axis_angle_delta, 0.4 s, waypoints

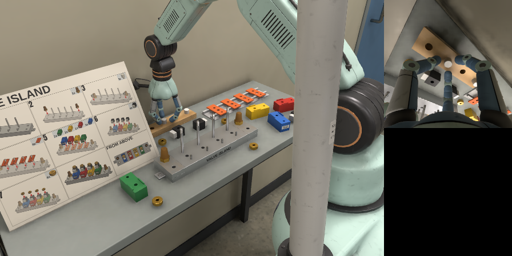R 543 57 42, 5 1 -100, 21 -98 0, 33, tips 0 -24 147, 21 12 147, -21 12 146. Base. Camera -241 555 586, 66 -52 -54, -63 -77 -3

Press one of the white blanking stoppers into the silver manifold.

position: 0.0 0.0 -0.5; rotation: 0.06 -1.00 0.07 0.1; gripper: 3.0; thumb: 0.0 0.3 0.0; index: -0.2 -0.1 0.0; middle: 0.2 -0.2 0.0
base: 0.0 0.0 0.0
